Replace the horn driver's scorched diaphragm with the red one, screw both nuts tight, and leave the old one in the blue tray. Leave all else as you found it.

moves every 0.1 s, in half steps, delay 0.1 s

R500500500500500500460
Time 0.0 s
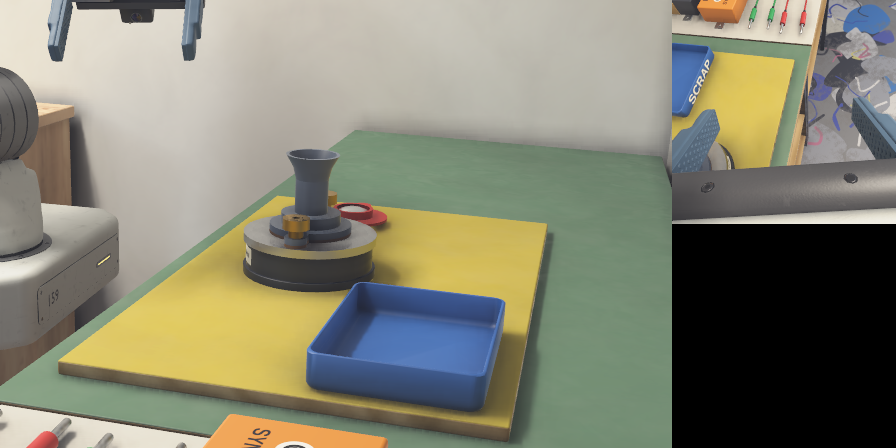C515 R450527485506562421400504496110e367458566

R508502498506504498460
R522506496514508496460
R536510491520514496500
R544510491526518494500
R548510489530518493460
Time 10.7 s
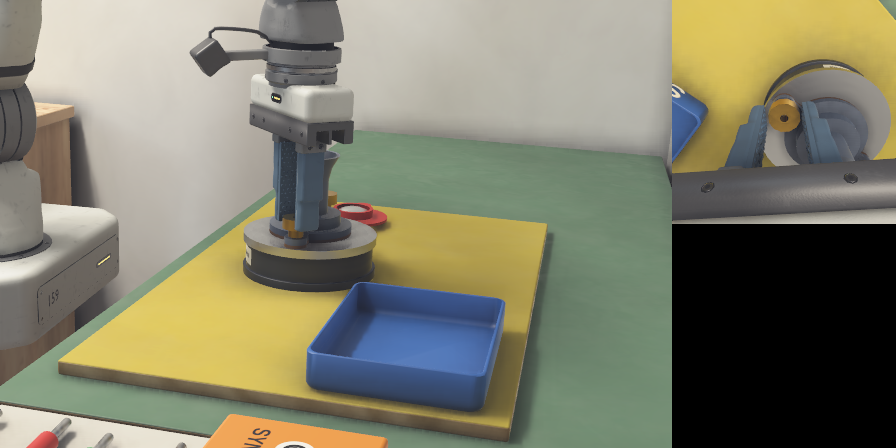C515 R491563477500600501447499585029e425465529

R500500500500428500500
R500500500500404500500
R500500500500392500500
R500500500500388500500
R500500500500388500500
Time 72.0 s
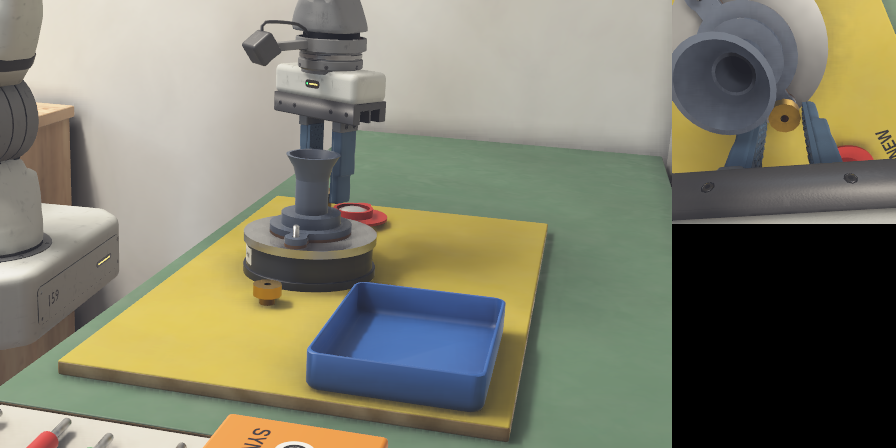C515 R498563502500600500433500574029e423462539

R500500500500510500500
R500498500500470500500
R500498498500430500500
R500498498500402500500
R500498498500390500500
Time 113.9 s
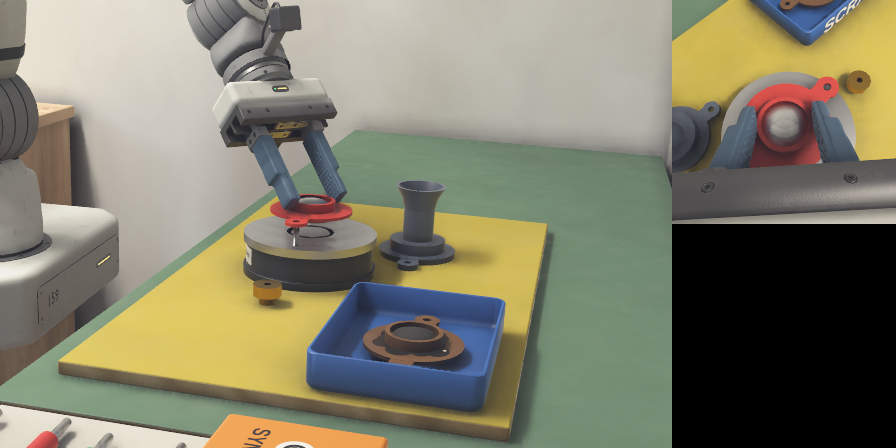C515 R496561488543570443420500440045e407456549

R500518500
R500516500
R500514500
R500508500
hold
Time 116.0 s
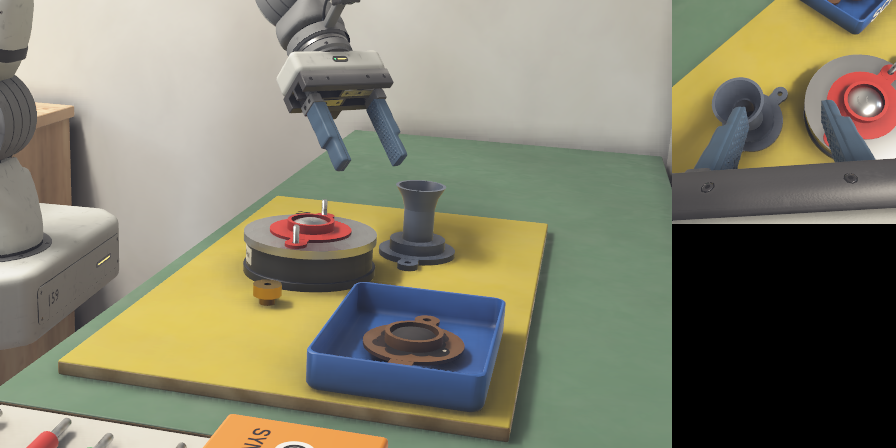C515 R511554509539569439416500446060e414458553

R526516526500502500500
R512514510
R504506502
hold
hold
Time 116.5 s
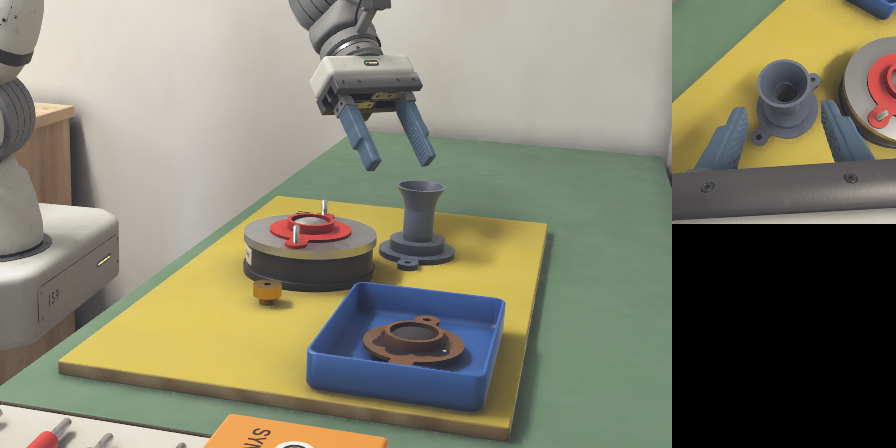C515 R517556516538568438415500448060e421460555

R504512494
R508528486500502500500
R514548478
R518558472502500500491
R516550472
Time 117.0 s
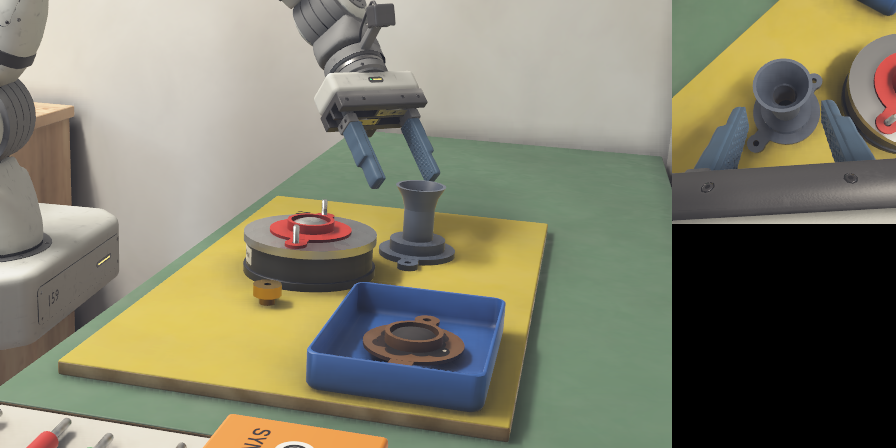C515 R519562513537569438414500448060e426461553

R514536478
R510522484
R508516484
R506508490
hold
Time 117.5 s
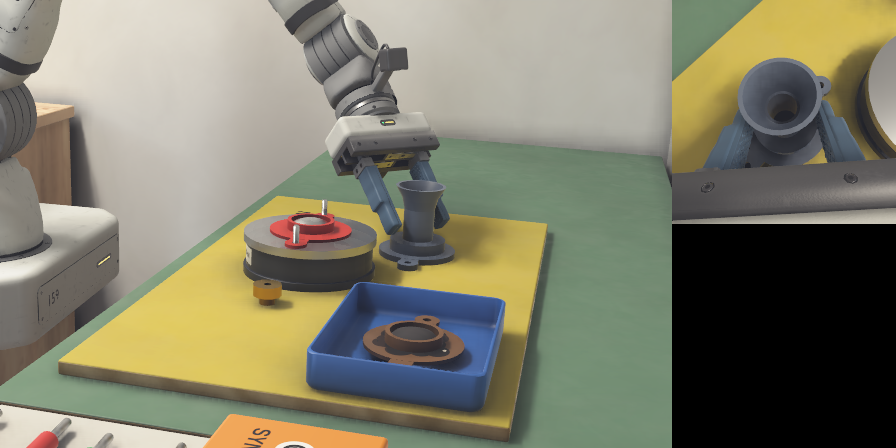C515 R522571507538569438415500448051e435465551

hold
R498500500500500500460
R498500500500500500460
R500500500500502500460
hold
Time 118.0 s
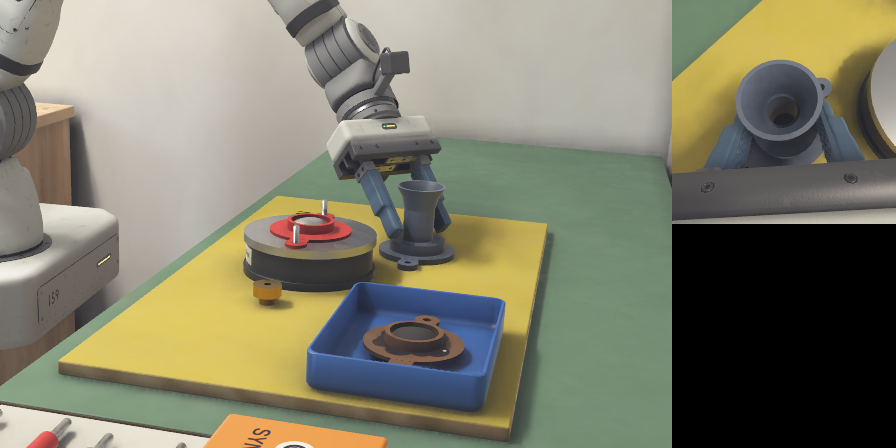C515 R523572506538569438414500448046e435465550

R500500500500500500460
hold
hold
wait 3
R500486500
R498468500
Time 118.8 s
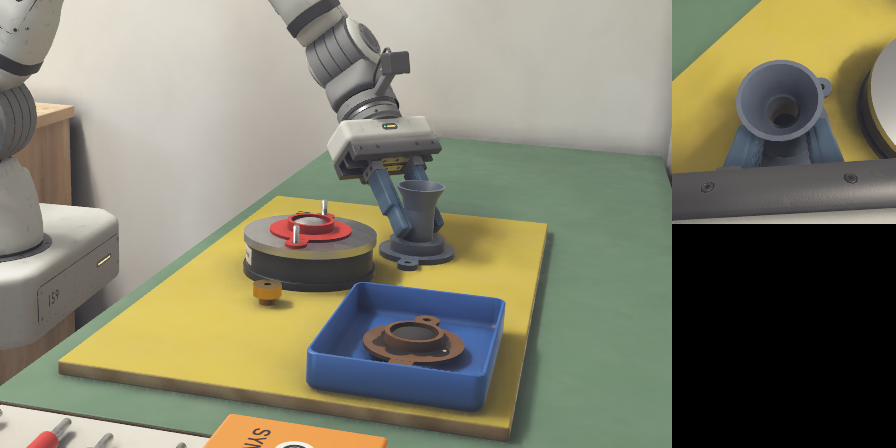C515 R523572506537569438414500449031e435465550

R492444496
R484428490
R464430477
R443442465
R429464455498500500500
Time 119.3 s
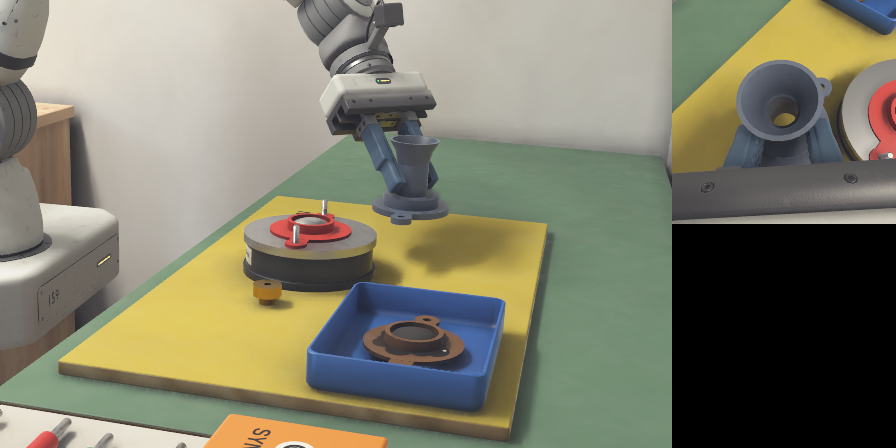C515 R519558504537569438414500448031e424461551

R423482451
R423496451
R427502455
R445508467
R468510479
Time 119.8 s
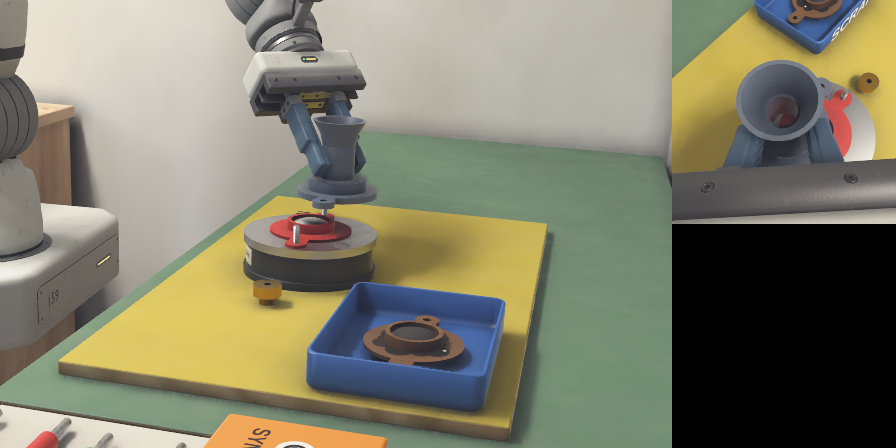C515 R499553492538569438414500448031e407456550

R486508490
hold
hold
R500498500
hold
R500502500
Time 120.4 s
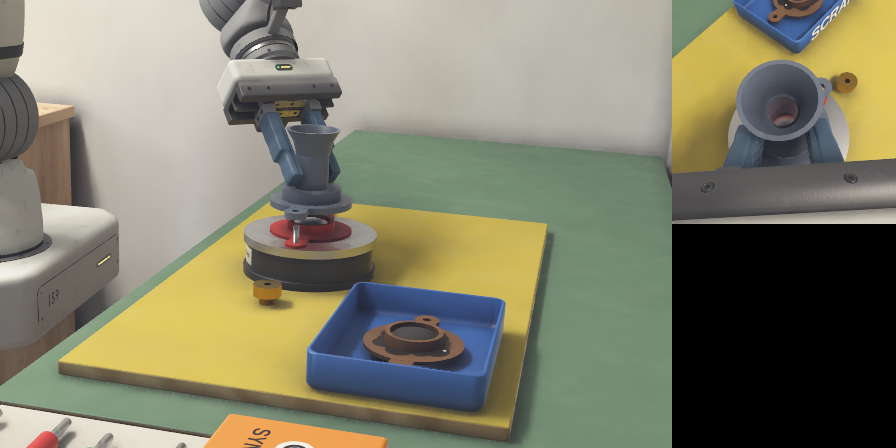C515 R495555489537569438414500448031e405456550

R502506498
R502510498
R500512500
R500514500498498500500
R500516500
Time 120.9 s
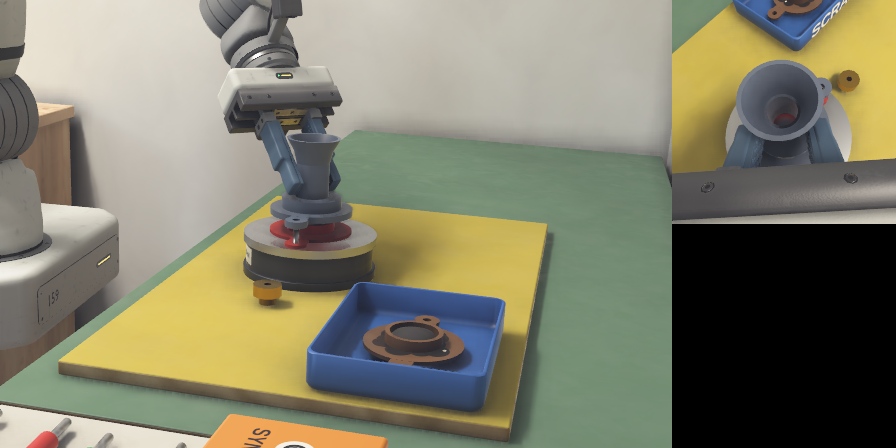C515 R495558489537569438414500448031e407456550

R500516500
R500516500
hold
R500518502
R500516502
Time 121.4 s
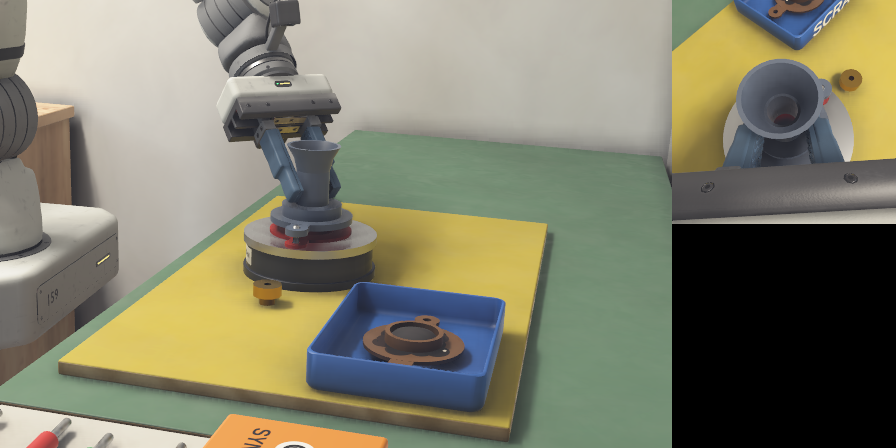C515 R495559488539568437415500448031e408456549

R500516502502500502500
hold
R500514502
R500508502
R498500502
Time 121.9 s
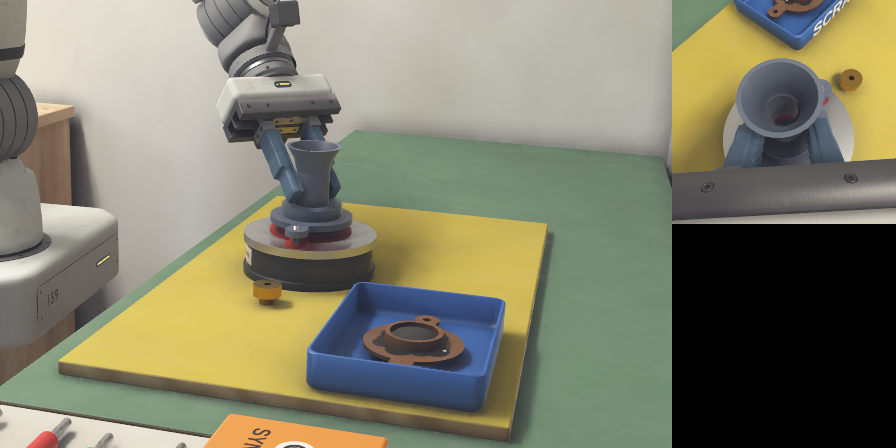C515 R495559488539568437415501448031e408457549

R498492504
R500478502
R500476502
R500480502
R500488500
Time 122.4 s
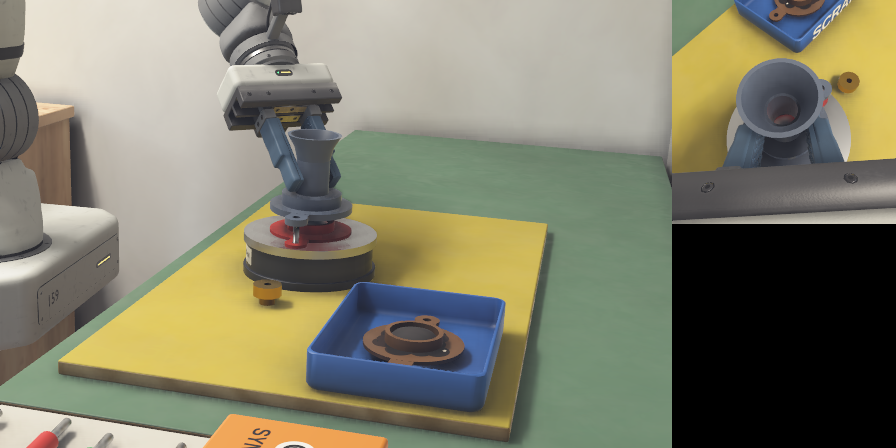C515 R495556489538568438415500448031e406456550

hold
hold
hold
R498500500498500498500
R500502500496500498500
R500504502496500498500
